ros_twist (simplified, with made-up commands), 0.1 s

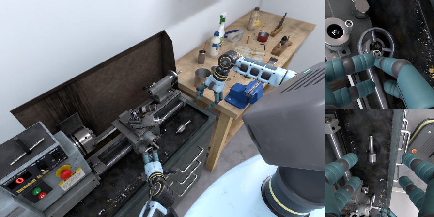R 553 -250 193, 7 29 -96, -91 -37 -17, 56, tips 19 -36 131, 19 36 131, -19 36 131, -19 -36 131. L 436 101 98, 86 -11 -50, -48 18 -86, 0, tips 1 -1 132, 19 -13 106, -19 -13 105, -19 13 106. Camera 35 206 857, 62 -28 -73, -43 -90 -3

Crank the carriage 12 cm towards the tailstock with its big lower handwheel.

right_twist: {linear: {x: 0.000, y: 0.000, z: 0.000}, angular: {x: 0.00, y: 0.00, z: 0.00}}
right_gripper: {position: 0.056}
right_thumb: {thumb_x: 0.000, thumb_y: 0.000, thumb_z: 0.000}
right_index: {index_x: 0.000, index_y: 0.000, index_z: 0.000}
right_middle: {middle_x: 0.000, middle_y: 0.000, middle_z: 0.000}
right_ring: {ring_x: 0.000, ring_y: 0.000, ring_z: 0.000}
left_twist: {linear: {x: 0.000, y: 0.000, z: 0.000}, angular: {x: 0.00, y: 0.00, z: 0.00}}
left_gripper: {position: 0.000}
left_thumb: {thumb_x: 0.000, thumb_y: 0.000, thumb_z: 0.000}
left_index: {index_x: 0.000, index_y: 0.000, index_z: 0.000}
left_middle: {middle_x: 0.000, middle_y: 0.000, middle_z: 0.000}
left_ring: {ring_x: 0.000, ring_y: 0.000, ring_z: 0.000}
